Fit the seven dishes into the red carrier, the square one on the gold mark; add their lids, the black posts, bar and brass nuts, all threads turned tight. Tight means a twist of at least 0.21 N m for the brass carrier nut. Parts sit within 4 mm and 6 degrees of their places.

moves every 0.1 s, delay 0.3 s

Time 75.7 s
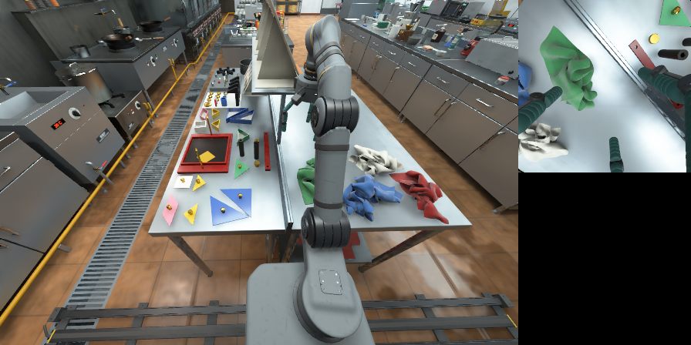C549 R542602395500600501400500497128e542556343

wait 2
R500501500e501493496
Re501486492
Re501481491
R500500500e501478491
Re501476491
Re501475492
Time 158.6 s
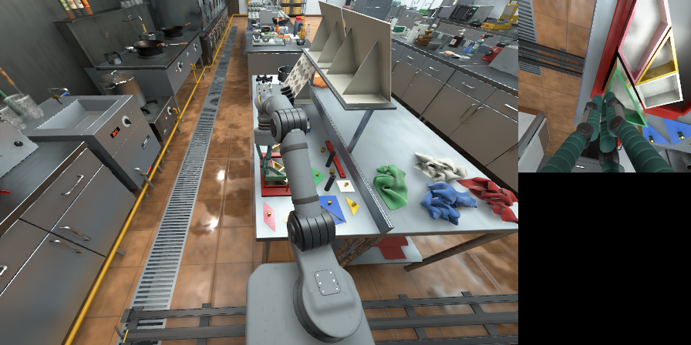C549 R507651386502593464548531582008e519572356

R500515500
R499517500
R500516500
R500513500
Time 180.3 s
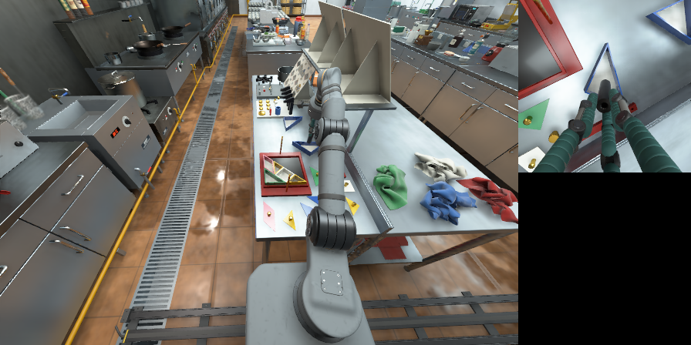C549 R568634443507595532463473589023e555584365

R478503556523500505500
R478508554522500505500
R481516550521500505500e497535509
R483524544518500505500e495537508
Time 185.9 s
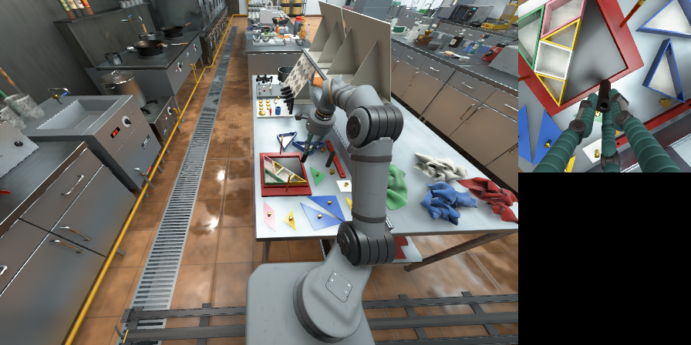C549 R559636403496599515472485595023e563559336

R539515459491500498500
R530517470494500498500
R518517481496500498500
R508511492
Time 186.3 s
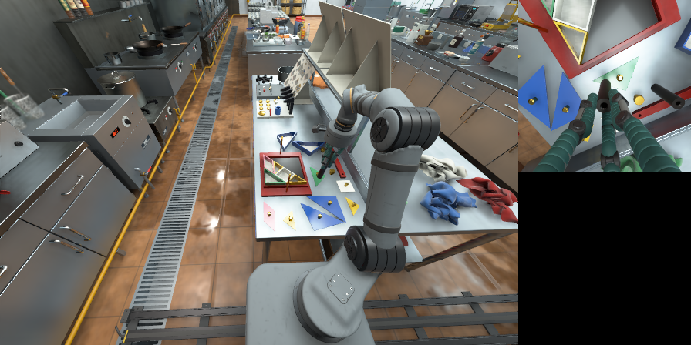C549 R575640383499600502472498596023e571554325

R502504498
hold
hold
R500507500
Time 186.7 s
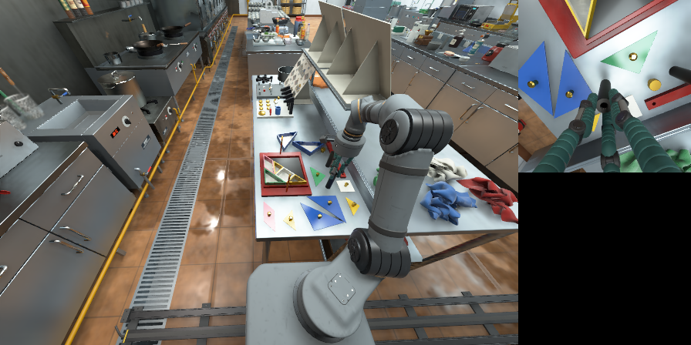C549 R582646376501600497472503596023e575554322

R501514500
R501514500
R500508500
R500503500
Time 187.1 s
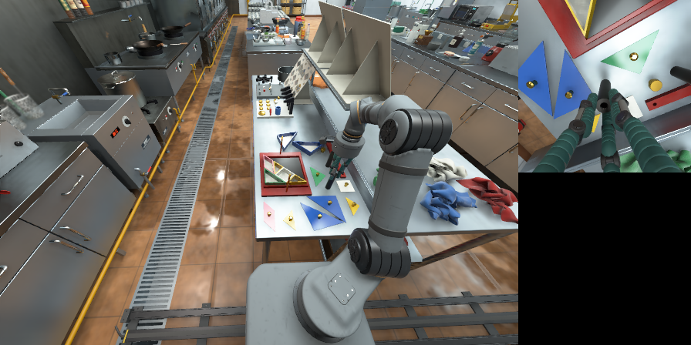C549 R582648376501600497472503596023e575554323

R500501500
hold
hold
R500501500500500500513
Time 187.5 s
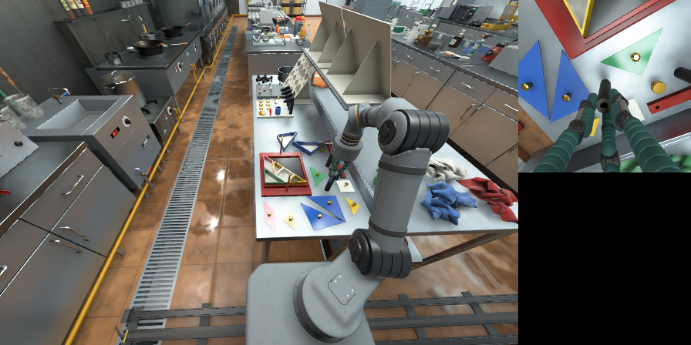C549 R582651376501600497472503596023e576555324

hold
hold
hold
hold
hold
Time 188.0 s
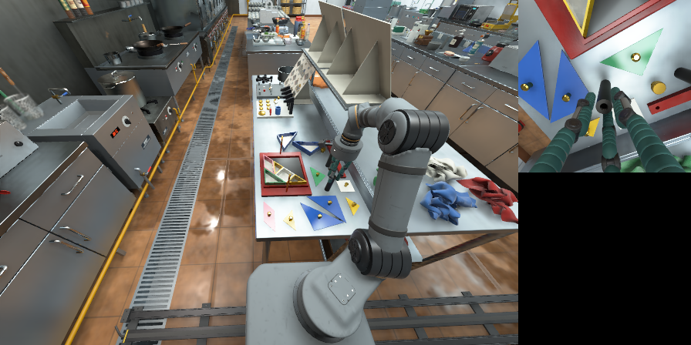C549 R582651376501600497472503596034e576555324

R500492501
R500478501
R496469508501499500500
R490470521502498498500
R485481537503496496500
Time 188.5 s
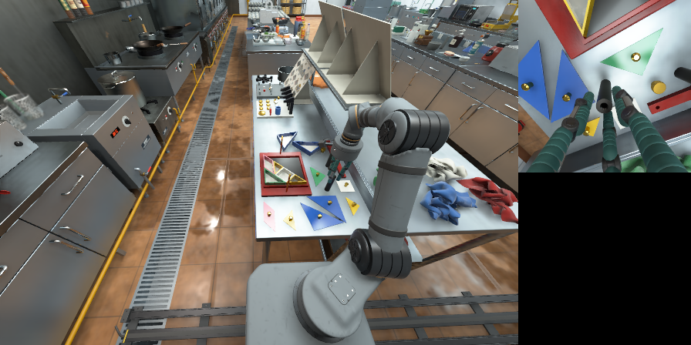C549 R582650376501600497472503596036e576555324

R482498551504491494500
R484510560505488493500
R489515563506487492500
R495516564506486492500e484532542
